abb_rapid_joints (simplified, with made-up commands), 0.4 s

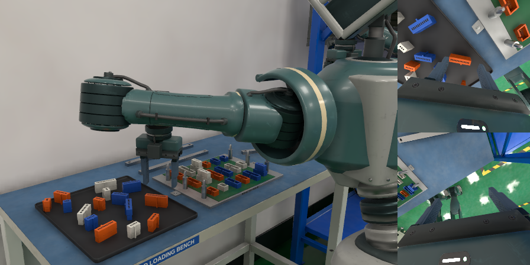R joints 120 74 -92 111 -71 112 -132, 362 -356 272, -1 0 -100, -12 -99 0, 110. L joints 110 69 -118 119 -88 78 2, 386 309 75, 0 0 -100, -72 -69 0, 67. Torso joints 335. Base. Camera -439 720 483, 81 -52 -29, -54 -84 1
T_ROB_R: MoveAbsJ [120.3,73.9,-92.1,110.9,-71.5,112.1,-132.3], v10, fine, tool0;
T_ROB_R: g_MoveTo 110.0;
T_ROB_L: MoveAbsJ [109.9,69.1,-118.5,118.6,-88.5,77.8,1.6], v10, fine, tool0;
T_ROB_L: g_MoveTo 66.9;
Set_torso [334.9];
Set_base [0.0,0.0,0.0];

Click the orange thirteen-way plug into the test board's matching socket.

T_ROB_L: MoveAbsJ [109.3,70.7,-118.8,117.6,-89.4,77.8,0.6], v40, fine, tool0;
